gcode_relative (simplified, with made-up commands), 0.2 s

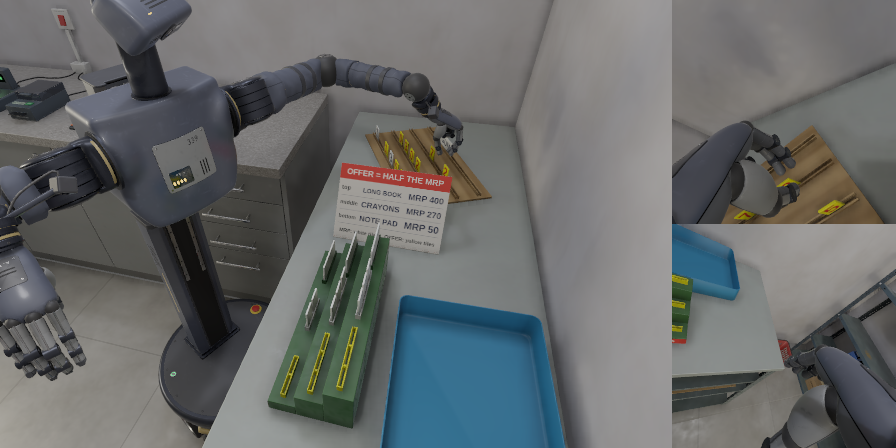R 369 -359 1155, 0 0 -100, 98 -17 0, 96, tips 15 -12 123, 21 106 124, 4 106 125, -13 107 122, -28 104 102. L 417 647 1017, 1 2 -100, -65 -76 -2, 16, tips 15 -31 125, 24 -62 126, 7 -62 125, -10 -40 66, -22 -40 59. Base. Camera 884 -344 1641, -51 55 -66, 74 67 -1

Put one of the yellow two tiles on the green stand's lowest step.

T2 G91 G1 X-10.2 Y39.5 Z-22.5 A-0.3 B0.2 C1.5 S15.8
